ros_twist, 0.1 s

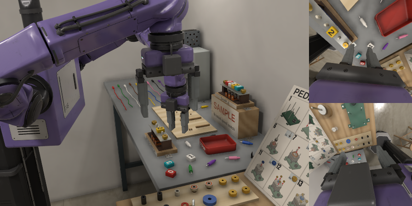R 450 -370 313, 0 0 -100, -97 -23 0, 94. L 482 -27 105, 2 5 -100, 85 -52 0, 38. Base. Camera 441 -968 545, -3 94 -35, 100 1 -6

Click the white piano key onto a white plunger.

right_twist: {linear: {x: 0.000, y: 0.000, z: 0.000}, angular: {x: 0.00, y: 0.00, z: 0.00}}
right_gripper: {position: 0.094}
left_twist: {linear: {x: 0.051, y: -0.058, z: -0.033}, angular: {x: -0.05, y: 0.03, z: -0.65}}
left_gripper: {position: 0.038}
cmd_vel: {linear: {x: 0.000, y: 0.000}, angular: {z: 0.00}}
